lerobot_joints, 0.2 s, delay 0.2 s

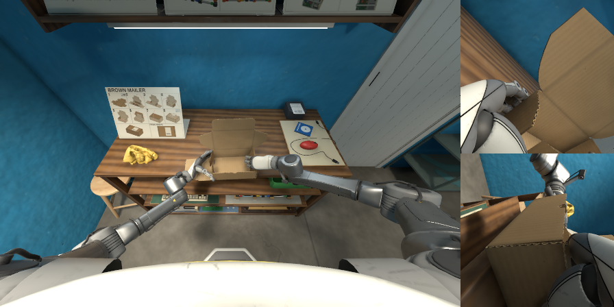R joints 32 49 -72 88 -39 5 34, 603 -122 856, 70 17 -70, -14 99 10, 24, tips 15 29 136, 26 70 136, 7 69 136, -12 69 132. L joints 12 27 -46 71 -4 28 119, 582 77 864, 4 -100 -6, -100 -5 1, 104, tips 6 37 116, 25 -130 123, 6 -131 123, -11 -131 120. Torso joints 853. Base. Head 0 52. Camera 128 0 1544, 61 0 -79, 0 -100 0
{"right_j1.pos": 32.1, "right_j2.pos": 48.6, "right_j3.pos": -71.5, "right_j4.pos": 88.1, "right_j5.pos": -38.9, "right_j6.pos": 5.0, "right_j7.pos": 34.3, "right_grip.pos": 23, "right_thumb_x.pos": 14.9, "right_thumb_y.pos": 29.0, "right_thumb_z.pos": 135.5, "right_index_x.pos": 25.6, "right_index_y.pos": 69.8, "right_index_z.pos": 136.2, "right_middle_x.pos": 6.8, "right_middle_y.pos": 69.0, "right_middle_z.pos": 135.5, "right_ring_x.pos": -11.7, "right_ring_y.pos": 68.5, "right_ring_z.pos": 131.7, "left_j1.pos": 12.2, "left_j2.pos": 27.0, "left_j3.pos": -46.1, "left_j4.pos": 71.2, "left_j5.pos": -3.8, "left_j6.pos": 28.5, "left_j7.pos": 119.1, "left_grip.pos": 100, "left_thumb_x.pos": 5.9, "left_thumb_y.pos": 37.4, "left_thumb_z.pos": 116.4, "left_index_x.pos": 25.2, "left_index_y.pos": -130.5, "left_index_z.pos": 122.6, "left_middle_x.pos": 6.2, "left_middle_y.pos": -130.8, "left_middle_z.pos": 122.8, "left_ring_x.pos": -10.9, "left_ring_y.pos": -130.8, "left_ring_z.pos": 119.8, "t1.pos": 852.7, "forward.pos": 0.0, "left.pos": 0.0, "turn_left.pos": 0.0, "pan.pos": 0.0, "tilt.pos": 52.3}

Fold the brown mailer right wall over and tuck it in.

{"right_j1.pos": 33.9, "right_j2.pos": 47.8, "right_j3.pos": -71.7, "right_j4.pos": 85.8, "right_j5.pos": -38.0, "right_j6.pos": 6.2, "right_j7.pos": 34.6, "right_grip.pos": 23, "right_thumb_x.pos": 15.0, "right_thumb_y.pos": 28.6, "right_thumb_z.pos": 135.6, "right_index_x.pos": 24.4, "right_index_y.pos": 67.6, "right_index_z.pos": 135.0, "right_middle_x.pos": 6.8, "right_middle_y.pos": 68.8, "right_middle_z.pos": 135.5, "right_ring_x.pos": -11.7, "right_ring_y.pos": 68.7, "right_ring_z.pos": 131.7, "left_j1.pos": 12.1, "left_j2.pos": 25.7, "left_j3.pos": -45.6, "left_j4.pos": 69.4, "left_j5.pos": -3.1, "left_j6.pos": 30.9, "left_j7.pos": 118.2, "left_grip.pos": 100, "left_thumb_x.pos": 4.9, "left_thumb_y.pos": 32.5, "left_thumb_z.pos": 119.9, "left_index_x.pos": 24.3, "left_index_y.pos": -126.4, "left_index_z.pos": 124.6, "left_middle_x.pos": 6.2, "left_middle_y.pos": -128.8, "left_middle_z.pos": 123.9, "left_ring_x.pos": -11.1, "left_ring_y.pos": -129.7, "left_ring_z.pos": 120.3, "t1.pos": 852.4, "forward.pos": -0.1, "left.pos": -0.1, "turn_left.pos": 0.0, "pan.pos": 0.0, "tilt.pos": 52.2}
